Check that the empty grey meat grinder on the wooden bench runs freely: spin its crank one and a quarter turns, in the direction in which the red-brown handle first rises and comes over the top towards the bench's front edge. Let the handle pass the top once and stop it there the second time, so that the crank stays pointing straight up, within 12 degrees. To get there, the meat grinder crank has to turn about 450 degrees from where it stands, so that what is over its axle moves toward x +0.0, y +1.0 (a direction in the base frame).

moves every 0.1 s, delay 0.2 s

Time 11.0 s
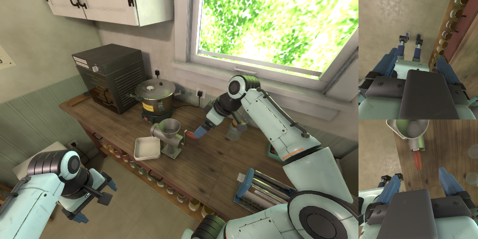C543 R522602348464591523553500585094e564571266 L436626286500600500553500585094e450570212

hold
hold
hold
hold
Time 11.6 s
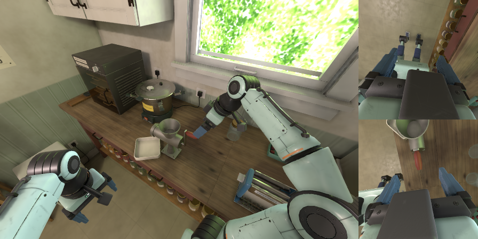C543 R522602348464591523553500585094e564571266 L436626286500600500553500585094e450570212

done
